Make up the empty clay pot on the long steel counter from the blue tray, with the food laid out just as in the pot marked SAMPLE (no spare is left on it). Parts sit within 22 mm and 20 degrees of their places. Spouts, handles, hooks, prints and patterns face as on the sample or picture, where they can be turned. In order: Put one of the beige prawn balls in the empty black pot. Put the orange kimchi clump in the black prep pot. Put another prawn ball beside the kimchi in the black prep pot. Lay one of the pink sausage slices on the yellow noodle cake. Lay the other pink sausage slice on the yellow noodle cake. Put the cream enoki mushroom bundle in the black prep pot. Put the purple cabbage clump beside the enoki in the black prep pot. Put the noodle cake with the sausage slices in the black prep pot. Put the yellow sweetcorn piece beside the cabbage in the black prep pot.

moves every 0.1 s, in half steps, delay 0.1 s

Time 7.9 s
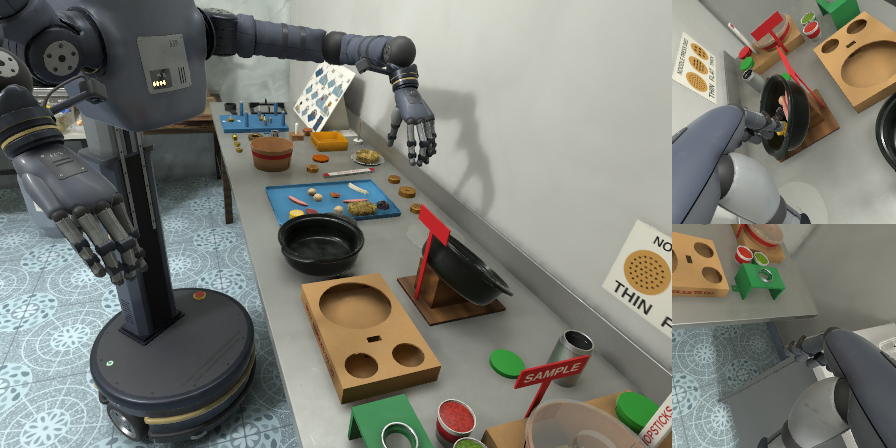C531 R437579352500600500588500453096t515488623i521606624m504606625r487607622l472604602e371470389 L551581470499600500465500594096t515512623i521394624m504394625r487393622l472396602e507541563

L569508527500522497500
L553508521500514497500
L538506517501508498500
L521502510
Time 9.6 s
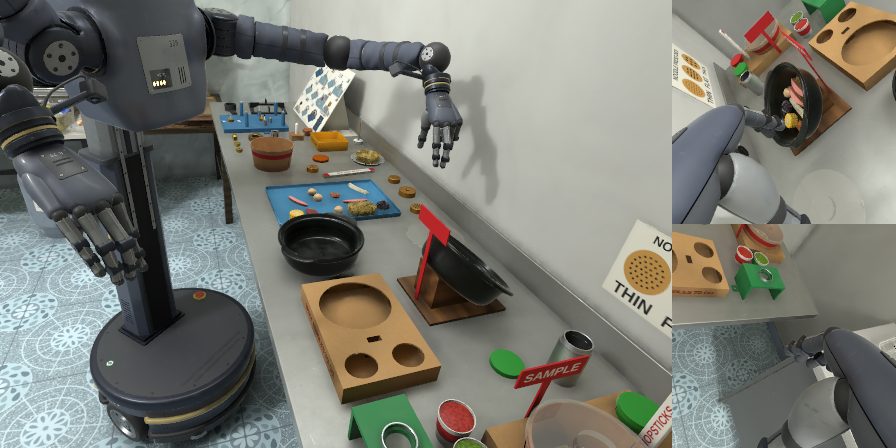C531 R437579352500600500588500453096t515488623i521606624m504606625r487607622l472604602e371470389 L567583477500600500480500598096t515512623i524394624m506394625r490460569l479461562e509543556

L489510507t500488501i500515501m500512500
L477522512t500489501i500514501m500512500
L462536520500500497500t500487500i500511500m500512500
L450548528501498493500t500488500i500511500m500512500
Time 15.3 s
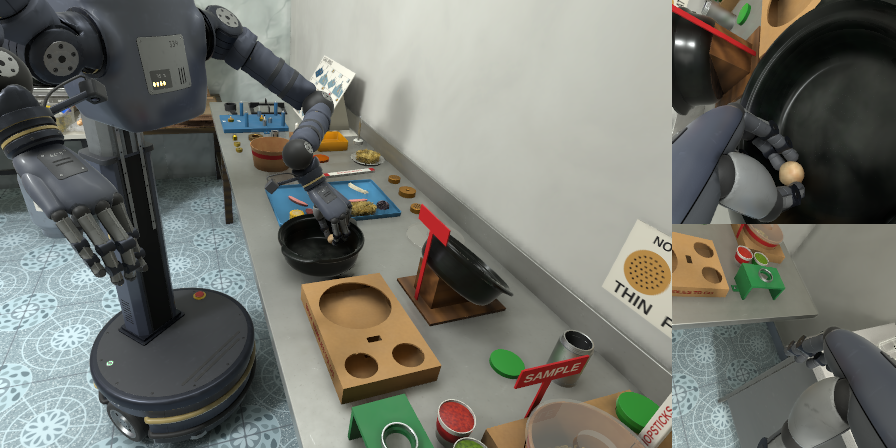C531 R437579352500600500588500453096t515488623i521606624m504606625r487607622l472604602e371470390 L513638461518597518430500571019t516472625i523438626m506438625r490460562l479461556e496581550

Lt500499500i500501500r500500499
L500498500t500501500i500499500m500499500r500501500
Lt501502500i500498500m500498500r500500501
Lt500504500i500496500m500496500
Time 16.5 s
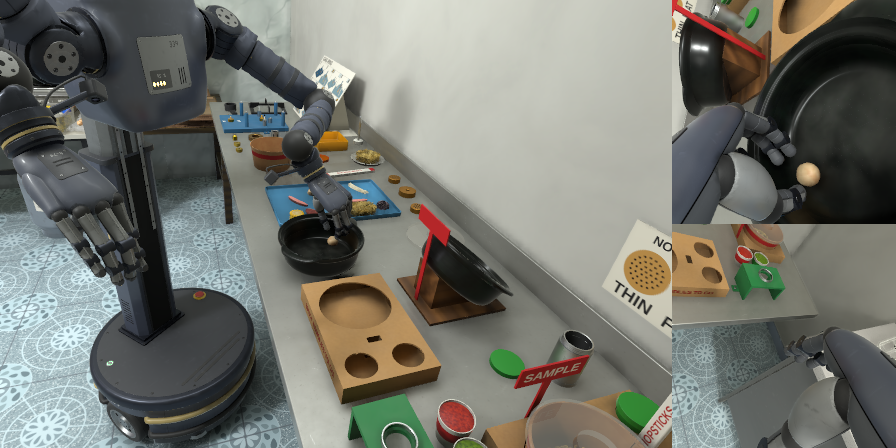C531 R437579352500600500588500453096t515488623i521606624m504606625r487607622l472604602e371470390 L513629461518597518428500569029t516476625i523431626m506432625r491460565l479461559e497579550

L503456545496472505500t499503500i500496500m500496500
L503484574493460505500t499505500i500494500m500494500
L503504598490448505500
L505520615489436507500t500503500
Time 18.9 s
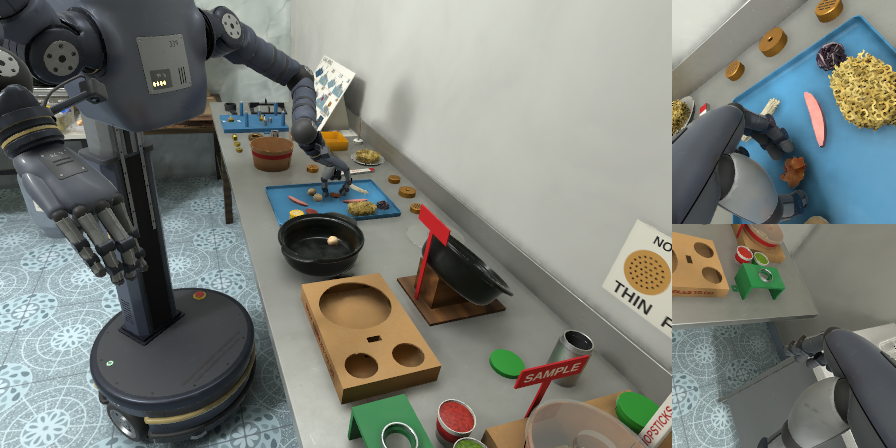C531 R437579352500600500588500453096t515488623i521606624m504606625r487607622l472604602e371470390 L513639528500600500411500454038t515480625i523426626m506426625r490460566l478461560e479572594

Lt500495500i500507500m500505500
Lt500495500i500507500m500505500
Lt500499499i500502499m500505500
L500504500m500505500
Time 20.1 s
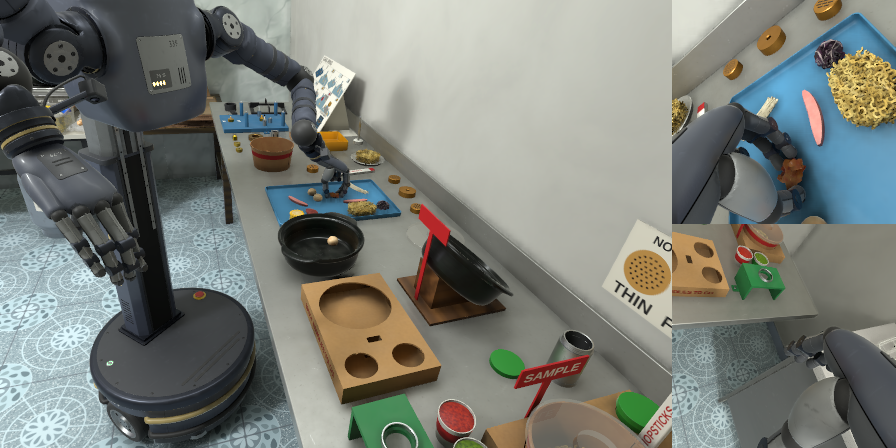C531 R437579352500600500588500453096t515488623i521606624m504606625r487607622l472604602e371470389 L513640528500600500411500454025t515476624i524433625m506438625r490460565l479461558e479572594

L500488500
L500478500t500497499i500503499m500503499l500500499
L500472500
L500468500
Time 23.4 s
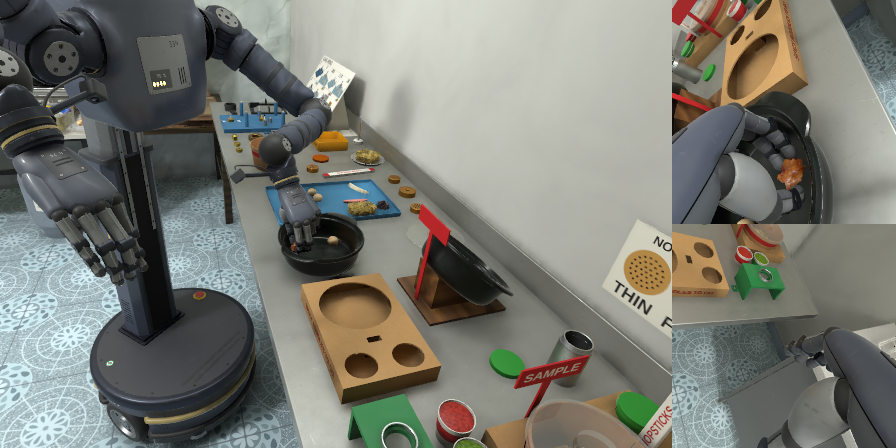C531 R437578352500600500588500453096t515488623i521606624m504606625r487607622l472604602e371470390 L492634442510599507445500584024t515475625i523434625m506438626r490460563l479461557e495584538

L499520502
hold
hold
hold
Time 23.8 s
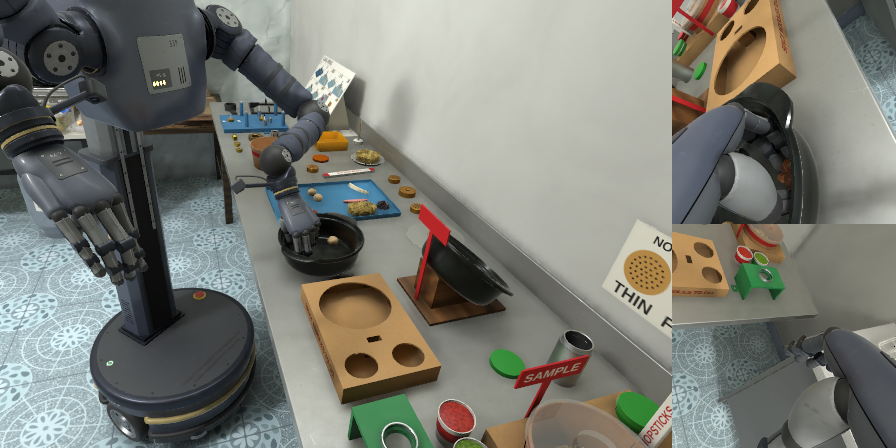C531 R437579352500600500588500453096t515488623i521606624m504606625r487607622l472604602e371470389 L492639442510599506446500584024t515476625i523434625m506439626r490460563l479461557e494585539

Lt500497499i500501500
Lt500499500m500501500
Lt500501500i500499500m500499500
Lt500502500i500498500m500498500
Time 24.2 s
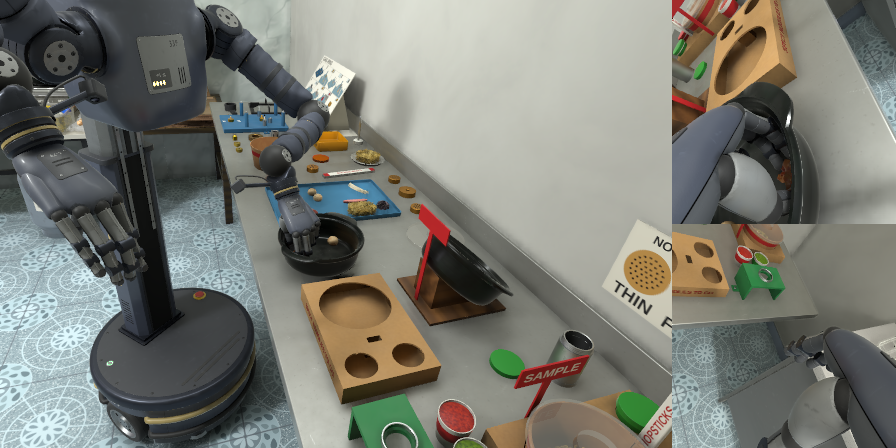C531 R437579352500600500588500453096t515488623i521606624m504606625r487607622l472604602e371470389 L492639442510599506446500584025t515476624i523433625m506438626r490460563l479461557e494585539

hold
hold
Lt500499500i500498500
hold
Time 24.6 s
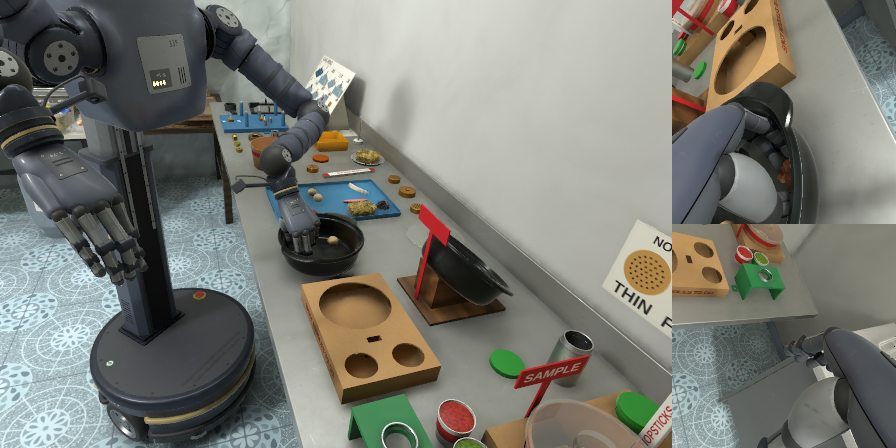C531 R437579352500600500588500453096t515488623i521606624m504606625r487607622l472604602e371470389 L492639442509599506446500584027t514477624i523432625m506436626r490460563l479461557e494585539

Lt501500500i500496500m500498500
Lt500501500
Li500495501m500498500
hold
L501498498t500501500i500496501
L501488498
L501472498
L500458500t500499500i500502500m500495500r500500501l500500501
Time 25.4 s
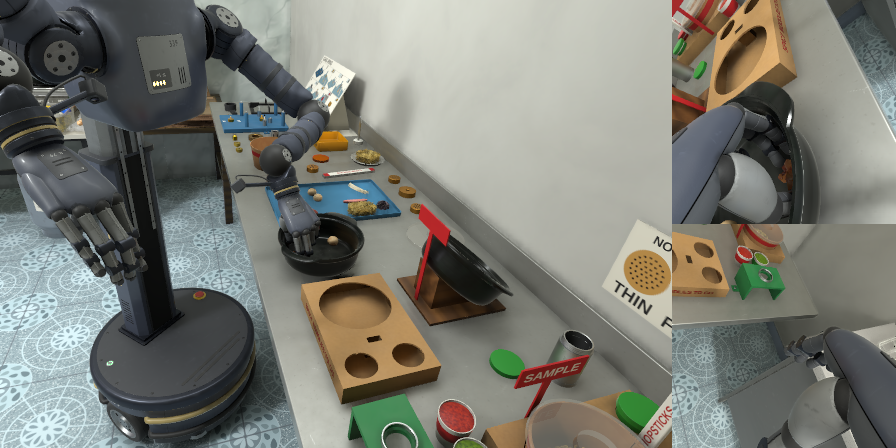C531 R437579352500600500588500453096t515488623i521606624m504606625r487607622l472604602e371470389 L492638442509599507446500584032t515478624i523427626m506434626r490460563l479461557e494585539

L500454500i501503500r500500502l500500502
L500470500
Lm500499500r500500502
Ll501500501
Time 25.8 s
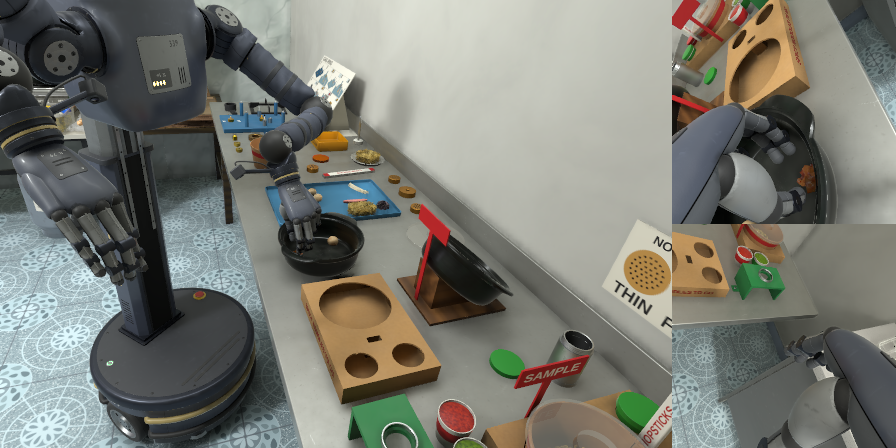C531 R437579352500600500588500453096t515488623i521606624m504606625r487607622l472604602e371470389 L492630442510599506446500584032t515477624i524430626m506430626r490460564l478461558e496582538

hold
L499496502t500499500r500500501
L499478502
L499454502
L502432504498504499500e523468501
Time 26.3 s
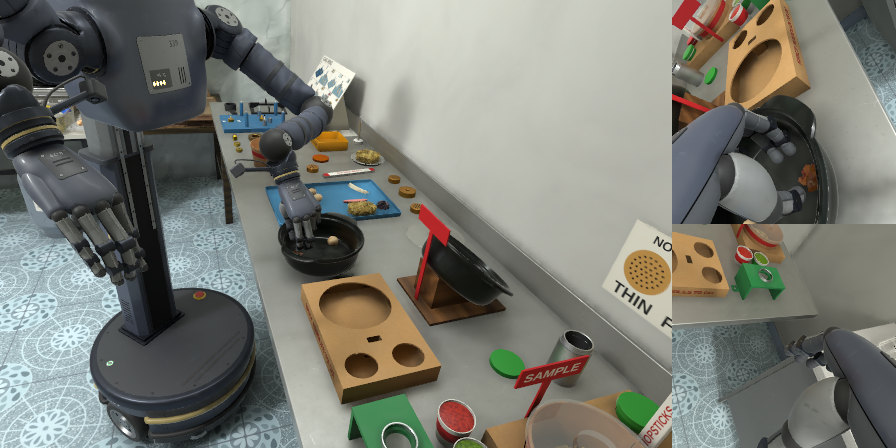C531 R437579352500600500588500453096t515488623i521606624m504606625r487607622l472604602e371470389 L492629443509599506446500584031t515476624i524430626m506430626r490460566l479461559e496582538

L502420513499510502500
L504434530498512506500
L507458548496514507500t500504500i500496500m500497500
L510488574495520509500
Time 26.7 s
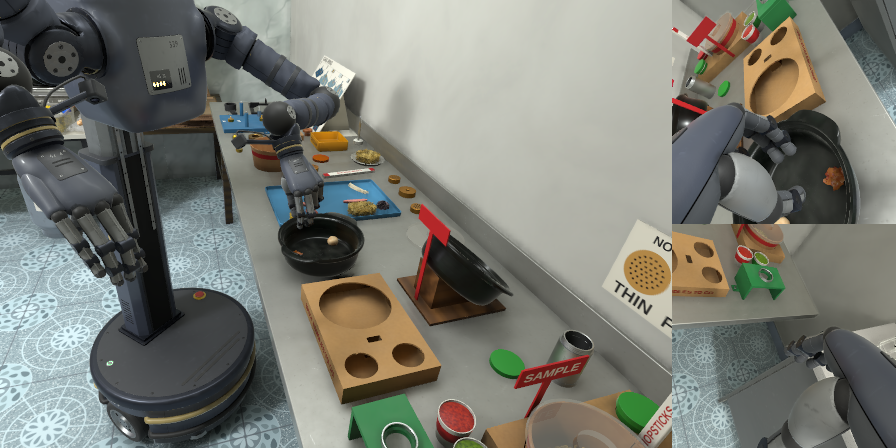C531 R437579352500600500588500453096t515488623i521606624m504606625r487607622l472604602e371470390 L492614445508600505451500587031t515476624i524430626m506430626r490460566l479461559e501575542

L515508597495528512500
L516524611495536515500
L517532615496540517500
L517536615497542519500
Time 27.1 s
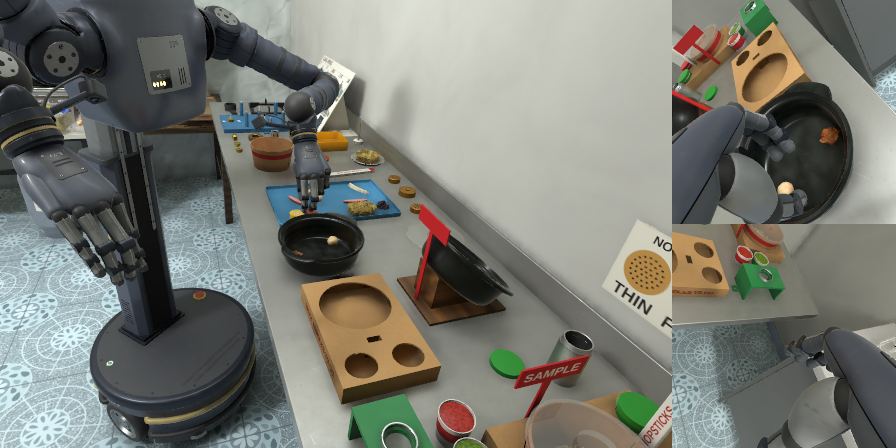C531 R437579352500600500588500453096t515488623i521606624m504606625r487607622l472604602e371470390 L494615464501600500469500595038t515480624i524426626m506427626r490460566l479461559e499569567

L519536613499542520500
L519534611499540520500
L519534611499540520500
L517534609501536517500
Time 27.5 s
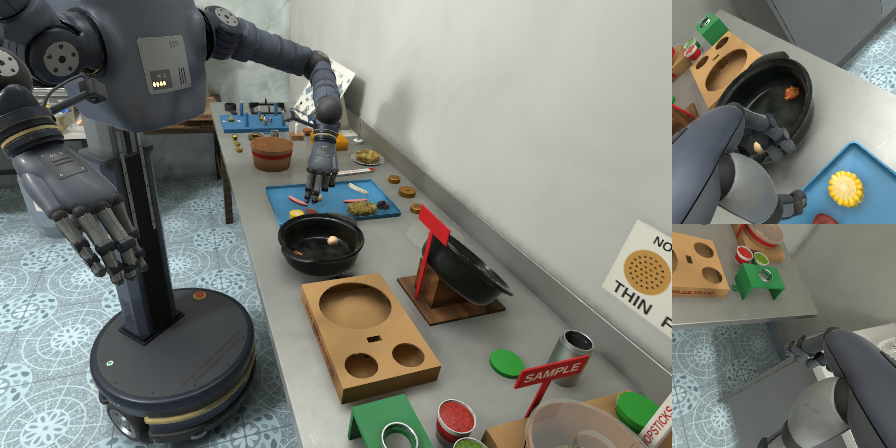C531 R437579352500600500588500453096t515488623i521606624m504606625r487607622l472604602e371470390 L497622488487599500498499600038t515480624i524426626m506427626r490460566l479461559e491558589

L515532602501532514500
L511530589501524511500
L510524574502518507500
L509518560503512505500
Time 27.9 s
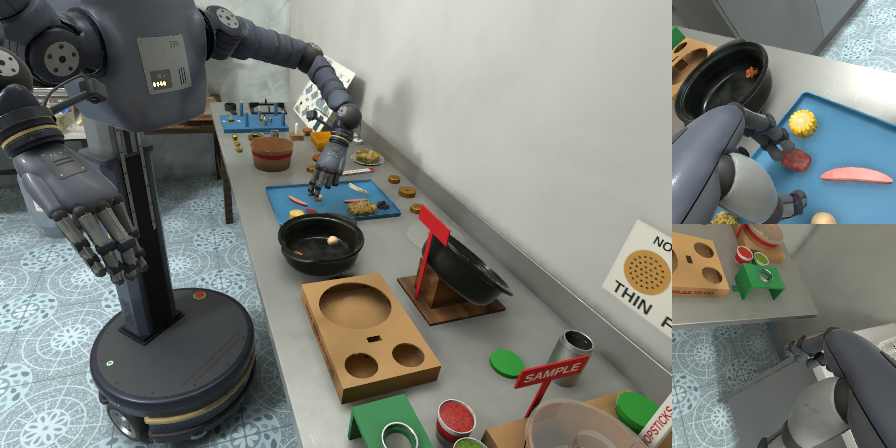C531 R437579352500600500588500453096t515488623i521606624m504606625r487607622l472604602e371470390 L500628510477597504521501598038t515480624i524426626m506427626r490460566l479461559e485555597

L506514545502508504500
L502508525
hold
hold
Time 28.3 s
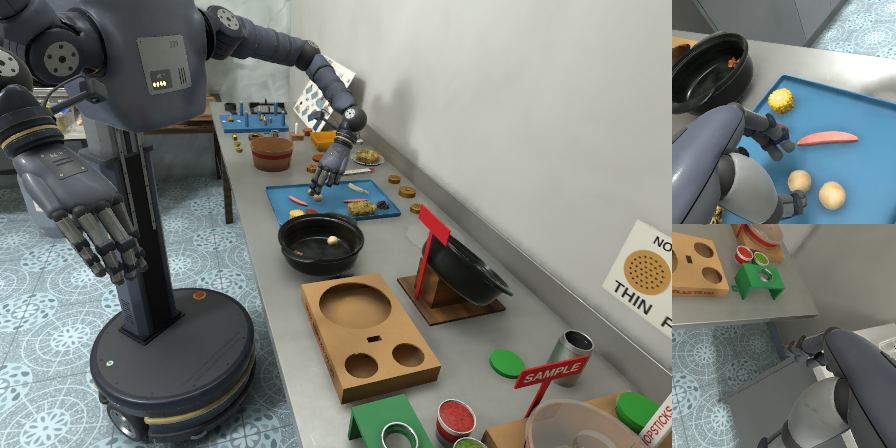C531 R437579352500600500588500453096t515488623i521606624m504606625r487607622l472604602e371470390 L501632520475597506527500596038t515480624i524426626m506427626r490460566l479461559e483554599

hold
hold
L500518500e505502494
L502534501
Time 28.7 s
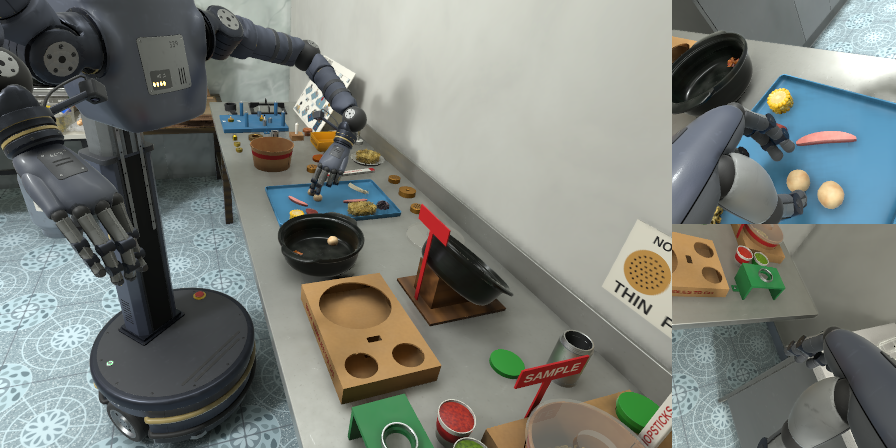C531 R437579352500600500588500453096t515488623i521606624m504606625r487607622l472604602e371470390 L501632520475597507527500596038t515480624i524426626m506427626r490460566l479461559e483554599

L502538501
L499530502t500495500i500505500m500505500
L499518502t500494500i500506500m500506500
L500506500t500494500i500506500m500506500
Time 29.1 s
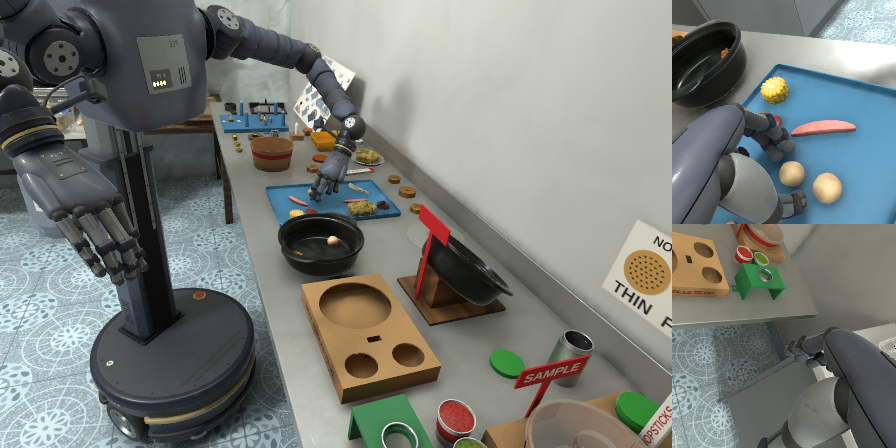C531 R437579352500600500588500453096t515488623i521606624m504606625r487607622l472604602e371470390 L501638521475597507527500596037t515479624i524427626m506427626r490460566l479461559e484556597

Lt500495500i500506500m500506500
Lt500496500i500506500m500506500
Lt500496500i500506500m500506500
Lt500495500i500507500m500506500
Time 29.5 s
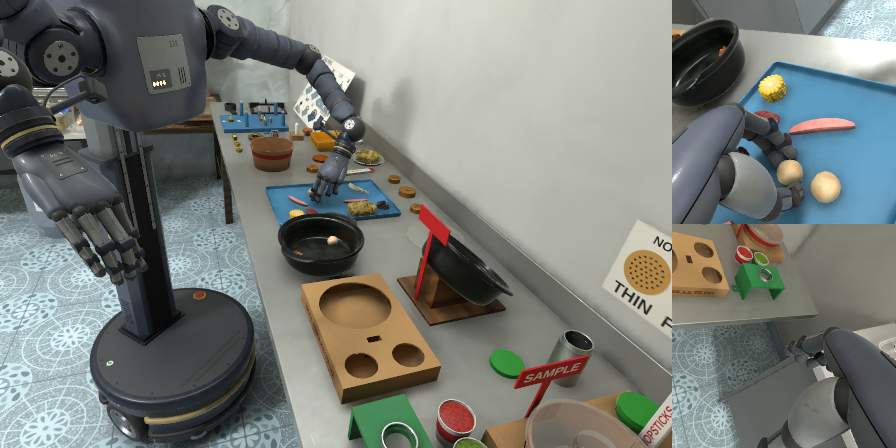C531 R437579352500600500588500453096t515488623i521606624m504606625r487607622l472604602e371470390 L501639520475597507527500596022t515472624i524435626m506435626r490460566l479461559e484556597

Lt500501500i500506500m500501499
Lt500501500i500507500
Lt500494499i499502499m500504498
L500502500t501492498r500500498l500500498
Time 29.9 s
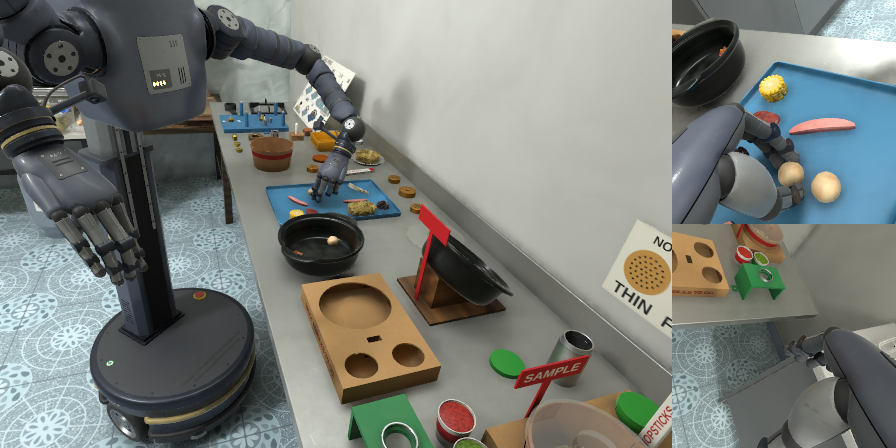C531 R437579352500600500588500453096t515488623i521606624m504606625r487607622l472604602e371470390 L501639520475597507527500596019t515473625i525441626m506438626r490460566l479461559e484556597

L500498500r500500497
L498478499l500500498
L500454497i500503499r500499498l500500498
L500438484500492500500
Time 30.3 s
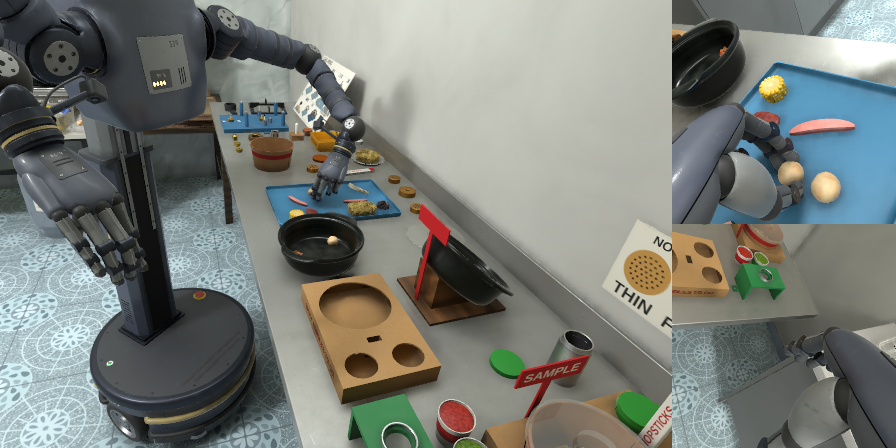C531 R437579352500600500588500453096t515488623i521606624m504606625r487607622l472604602e371470390 L501638521475597507527500596017t515471624i524440626m506438626r490460564l479461557e484556598

L497436466500482500500
L499448433500466500500
L499464409500454500500
L498478404500448500500
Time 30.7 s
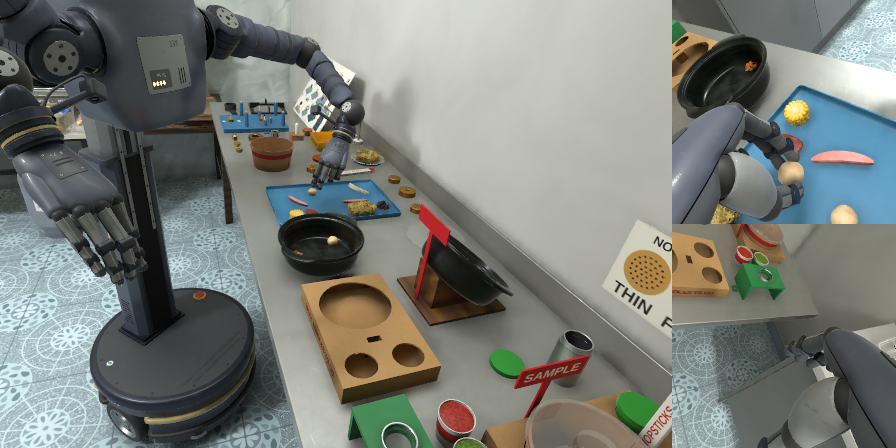C531 R437578352500600500588500453096t515488623i521606624m504606625r487607622l472604602e371470390 L501625513475597504513500599017t515471624i524441626m506438626r490459563l478461556e484552599

L496488410500446500500
L496490415500444500500
L495490420499444502500
L495492422499444502500e511552462
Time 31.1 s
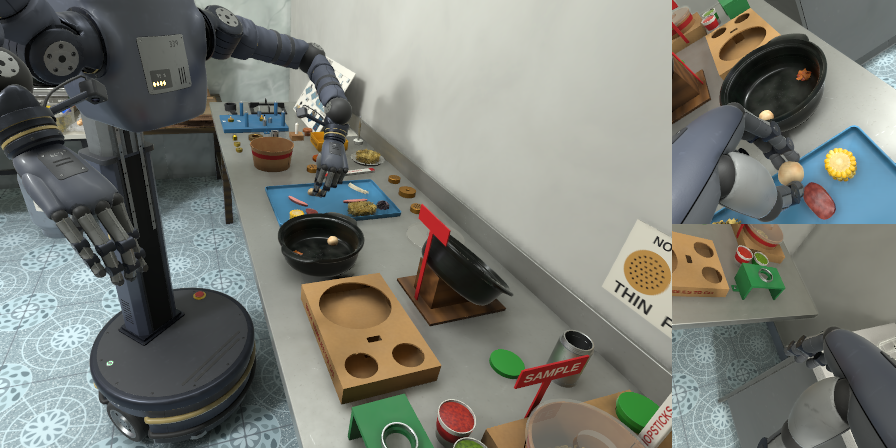C531 R437579352500600500588500453096t515488623i521606624m504606625r487607622l472604602e371470390 L501622493475597494475499597016t515471624i524441626m506438626r490459563l478461556e488555594

L495492422500440500500e502580454
L497492408501428498500e501606422
L497490390500414497500
L499488378498408499500
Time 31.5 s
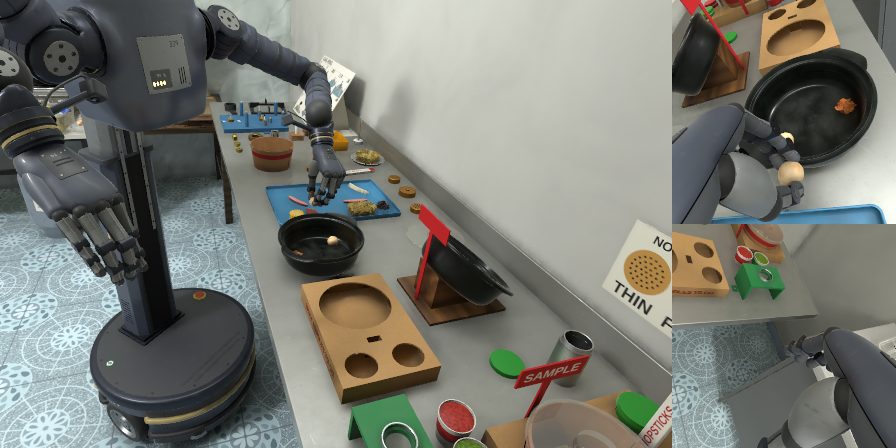C531 R437578352500600500588500453096t515488623i521606624m504606625r487607622l472604602e371470389 L500620475480597484436499577016t515471624i524441626m506438626r490459563l478461556e490571582

L498490377498410499500t500495499i499502499m500504498r500500499
L495500383501422498500
L493512394501436498500e474544330
L495536422501450498500e469528379
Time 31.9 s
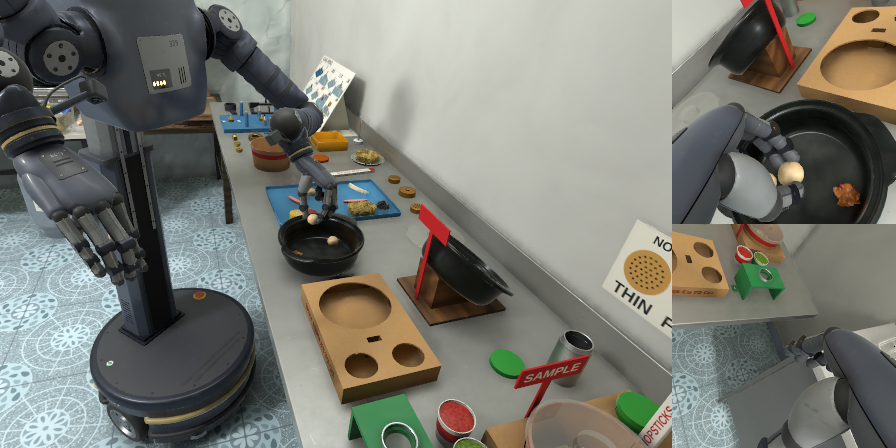C531 R437579352500600500588500453096t515488623i521606624m504606625r487607622l472604602e371470389 L500618449493596474403500525017t515472624i524441625m507439625r490459562l478461556e488591546

L496558452501462498500e464524425
L498570477500476500500e467522464
L499570492500486500500e482514487
L500560500500492500500e493506499
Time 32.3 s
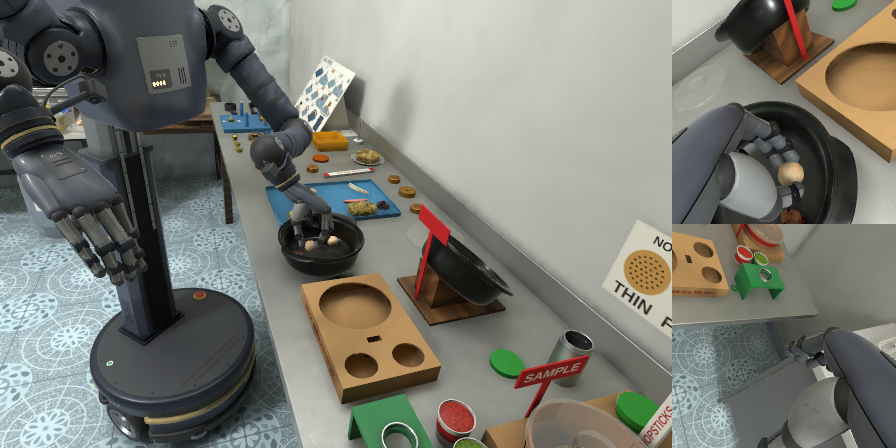C531 R437579352500600500588500453096t515488623i521606624m504606625r487607622l472604602e371470389 L500629436501597474400500496017t515472625i524441625m507439625r490459562l478461556e482597528

L500542500
L499522502
Lt500496499i500501500m500503499
Lt500498500m500501500
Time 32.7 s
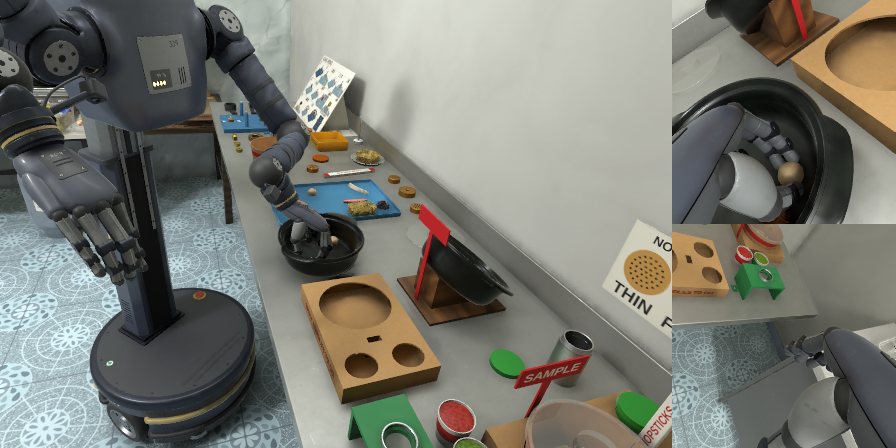C531 R437579352500600500588500453096t515488623i521606624m504606625r487607622l472604602e371470389 L500638436502597474400500492017t515472625i524441625m507439625r490459562l478461556e480598527

Lt500501500i500499500m500499500
L500498500t500502500i500498500m500498500
Lt500503500i500496500m500497500
Lt500504500i500495500m500496500
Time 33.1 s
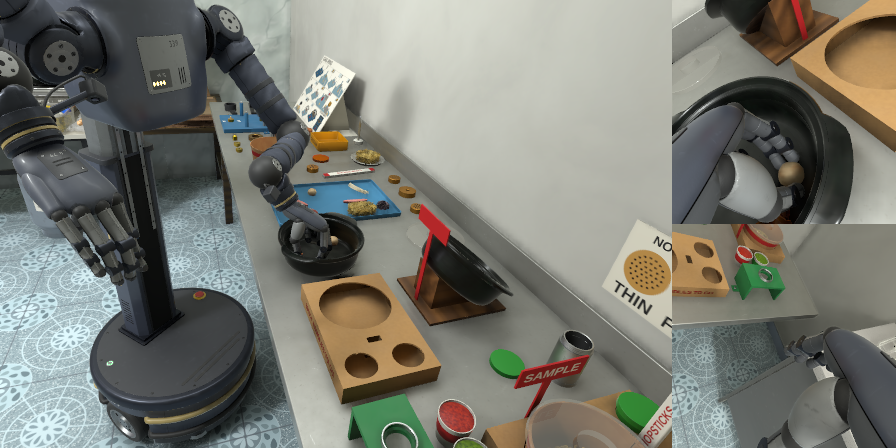C531 R437579352500600500588500453096t515488623i521606624m504606625r487607622l472604602e371470389 L500638436502597474400500492019t515473625i524440625m507438625r490459562l478461556e480598528

Lt500502500i500493500m500495500r500500502l500500502
hold
L500498500t500499500r500500502
L500480500r500500502l501500502
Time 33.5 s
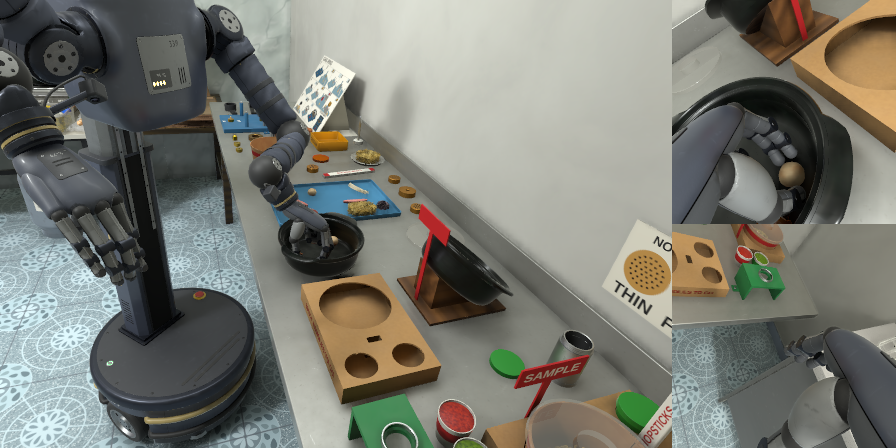C531 R437579352500600500588500453096t515488623i521606624m504606625r487607622l472604602e371470389 L500638436502597474400500492028t515476625i524433625m507433625r490459563l478461557e480598528

L502456501500502500500
L502428501504508501500
L503410505510516501500r500501501e536466492
L506418518513522500500e541462504
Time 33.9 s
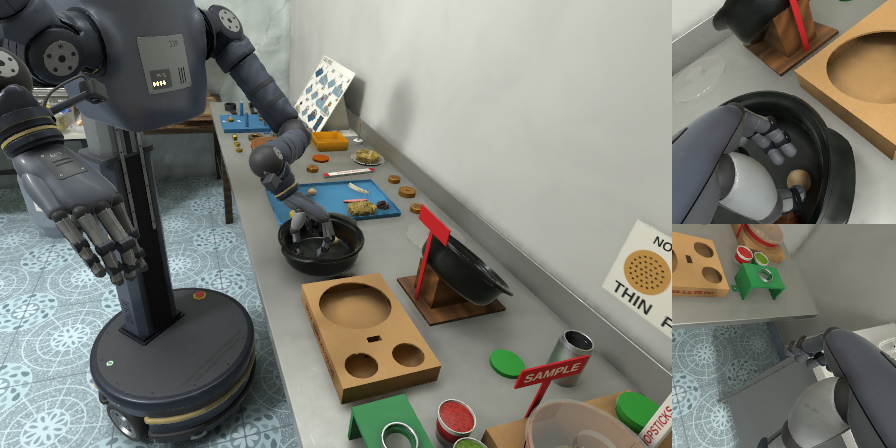C531 R437579352500600500588500453096t515488623i521606624m504606625r487607622l472604602e371470389 L500630437501597475400500494028t515475625i524432625m507432625r490459565l479461559e482596527

L511440533514524499500
L519468561518532497500
L526486583521538497500
L528496593520536496500
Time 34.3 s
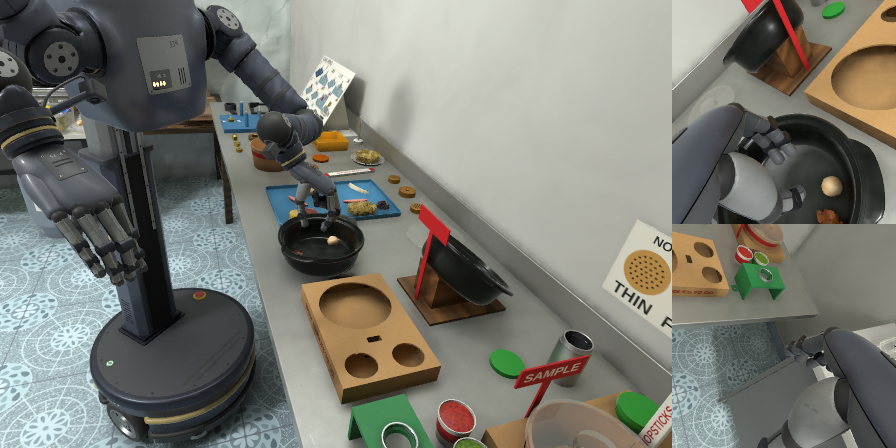C531 R437579351500600500588500453096t515488623i521606624m504606625r487607622l472604602e371470390 L502616444499599486401501513028t515475625i524432625m507432625r490460566l479461559e491589532

L525500590517532496500e522466598
L520502578513524498500e514468585
L517500560507514498500e505476568
L510500535504506498500
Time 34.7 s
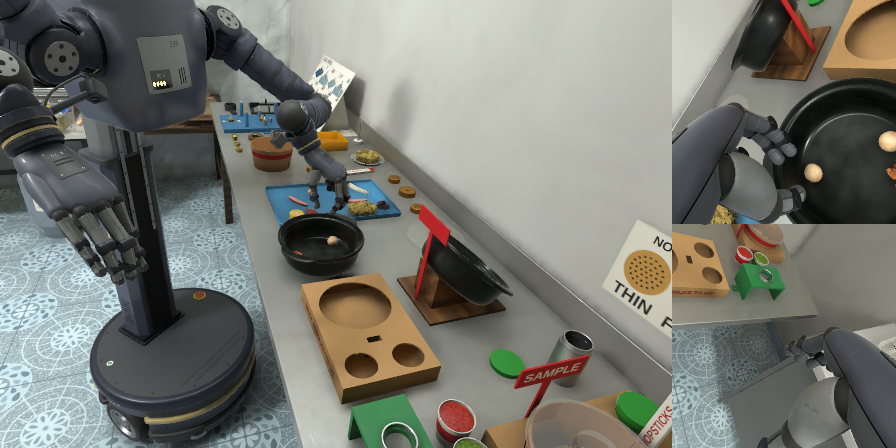C531 R437578352500600500588500453096t515488623i521606624m504606625r487607622l472604602e371470390 L507616463500600499407500536028t515475625i524432625m507432625r490460566l479461559e495582552

hold
hold
hold
hold
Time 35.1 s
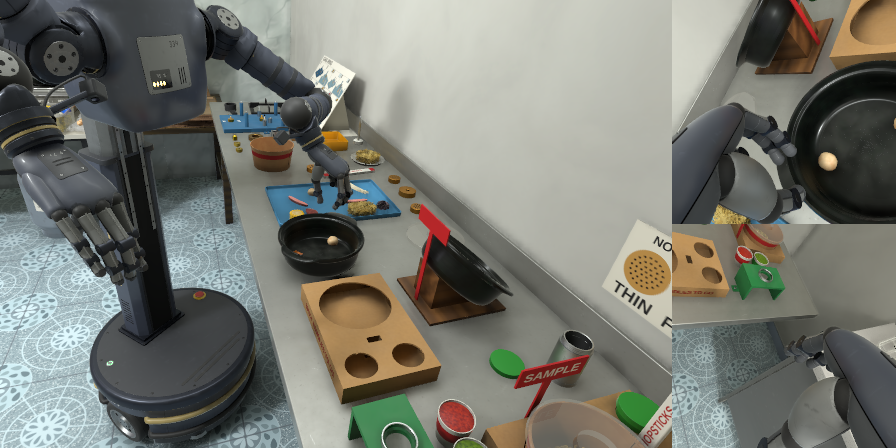C531 R437579352500600500588500453096t515488623i521606624m504606625r487607622l472604602e371470390 L509616468500600500408500539028t515475625i524432625m507432625r490460566l479461559e495581557

hold
Lt500503500i499495501m499502498
Lt500513502i498484503m498515488
Lt500526501i497472501m499523470
Lt501529499i494471498m500521460
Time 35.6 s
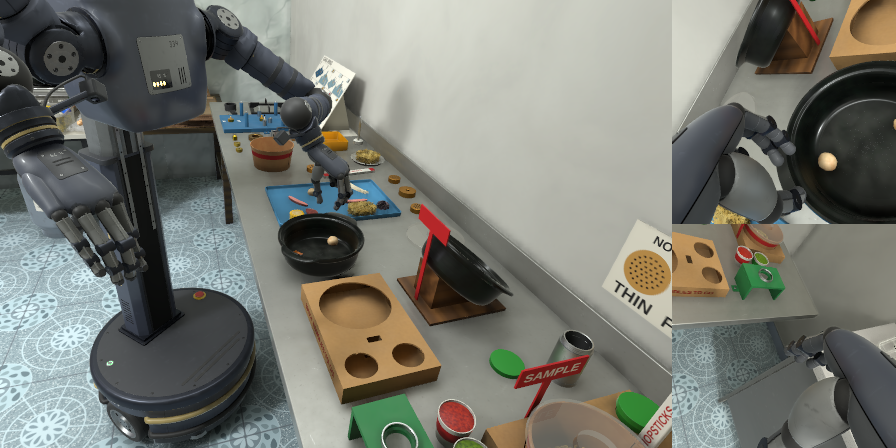C531 R437579352500600500588500453096t515488623i521606624m504606625r487607622l472604602e371470390 L509616468500600500408500539033t515479625i523425627m506437622r490460566l479461559e495581557

Lt500525497i494479496m501509467
Li494489497m501502479
hold
Lm500500495
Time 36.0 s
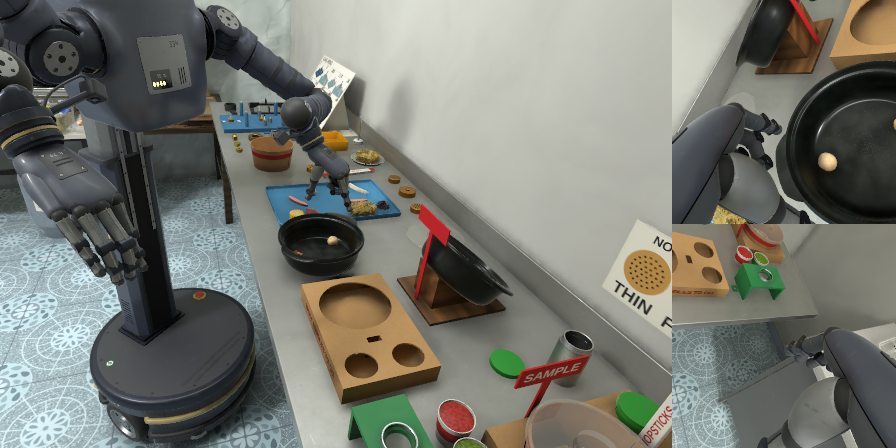C531 R437579352500600500588500453096t515488623i521606624m504606625r487607622l472604602e371470390 L509616468500600500408500539069t515510624i517396624m506456579r490460566l479461559e495581557

Lm500500498
hold
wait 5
L507506519500504500500t500493501i500508502
L513512540499510502500t500485501i500512502
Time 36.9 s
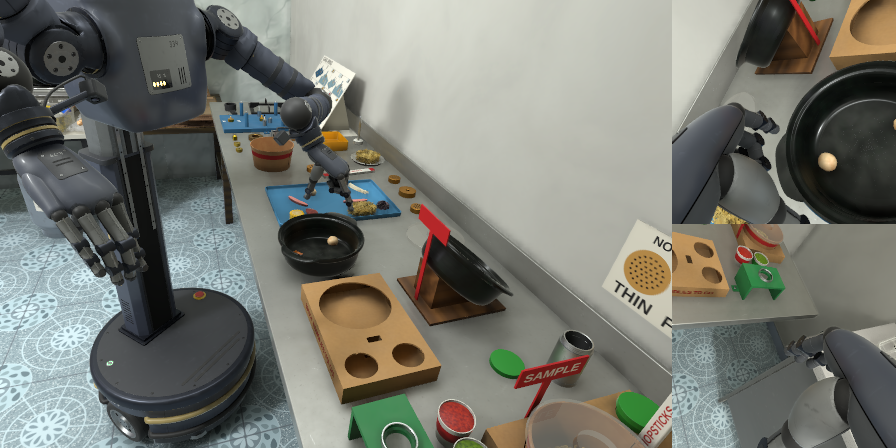C531 R437579352500600500588500453096t515488623i521606624m504606625r487607622l472604602e371470390 L509616468500600500408500539071t515512623i515394623m506457574r490460566l479461559e495581557

L519520567499520502500t500486501
L524526586500532500500t500495500i500506500
L528530600500544500500t500499500i500502500
L529530604500552500500t500493501i500507501m500500499r500500499
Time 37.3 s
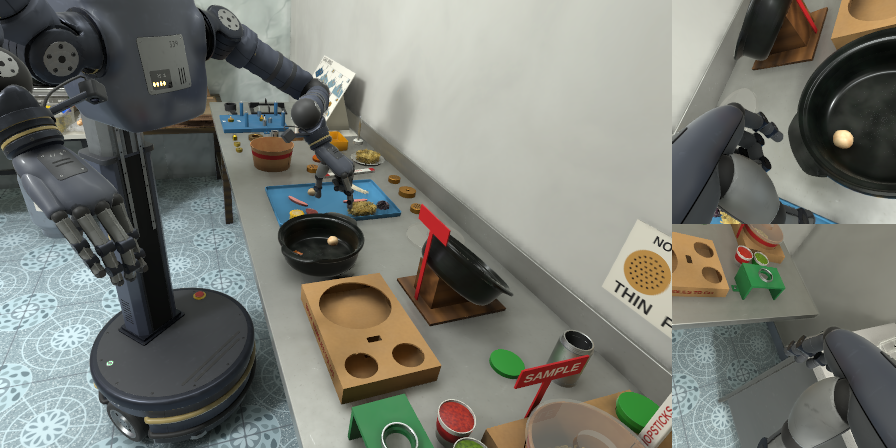C531 R437579352500600500588500453096t515488623i521606624m504606625r487607622l472604602e371470390 L512620480500600501414500552051t515498624i515406625m506457574r490460566l479461559e492575574

L530532607499558502500t500498500i500503500m500499500r500499500
L528532603499560502500t500494500i500506500m500500499
L527528594497552500500t501490500i501510500m500500497r500500497l500500498
L526524583498544499500t500502500i500498500m500500501r500500501l500500501e482440537
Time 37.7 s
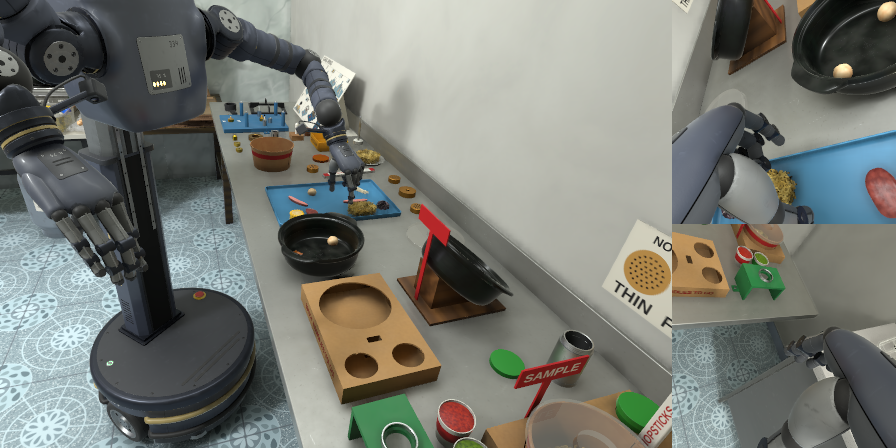C531 R437579352500600500588500453096t515488623i521606624m504606625r487607622l472604602e371470390 L518627503499600501442499582046t515495625i515412626m506456574r490460566l479461559e483558597

L524522576500534500500m500500501r500500501l500500501
L522520569500528500500
L516518558500520500500
L513514546498512499500
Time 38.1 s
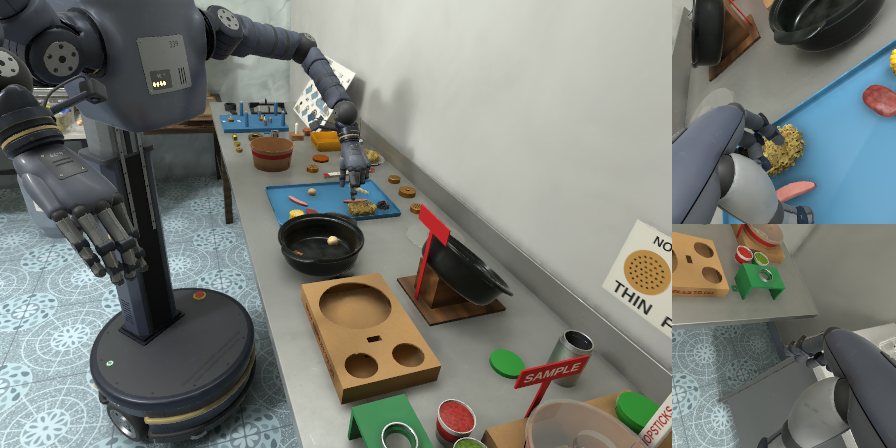C531 R437579352500600500588500453096t515488623i521606624m504606625r487607622l472604602e371470390 L523632520500600500466500594047t515496625i515410626m506456574r490460566l479461560e479549604

L508508528500508500500
L502504513500504500500
hold
hold
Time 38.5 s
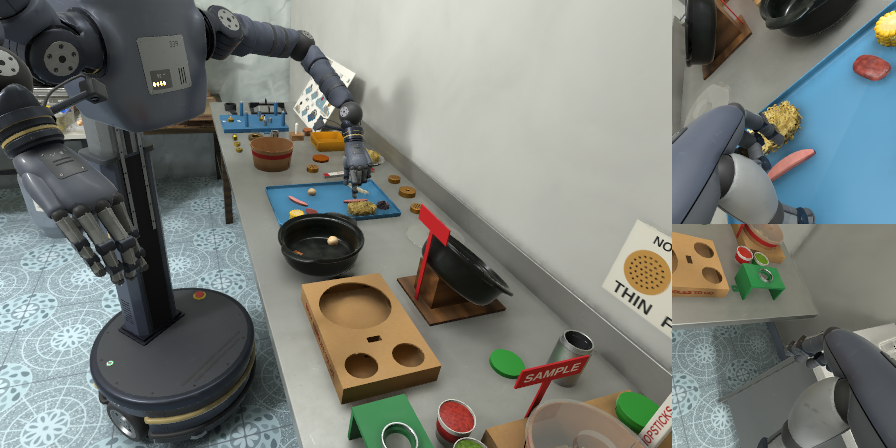C531 R437578352500600500588500453096t515488623i521606624m504606625r487607622l472604602e371470390 L525634527500600500472500596048t515497625i515410626m506456574r490460566l479461560e478547605

L500502500
L498514499
L498526499
L498530499502500501500
